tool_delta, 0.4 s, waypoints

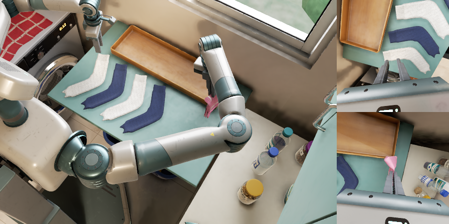R 241 1170 712, 18 97 -17, 83 -24 -50, 3. L -257 1214 969, 0 100 0, -10 0 -99, 29. Base. Camera 2205, 4 88 47, 100 -5 0

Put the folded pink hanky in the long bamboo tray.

R606484507499502500497 L500500500 B500500500
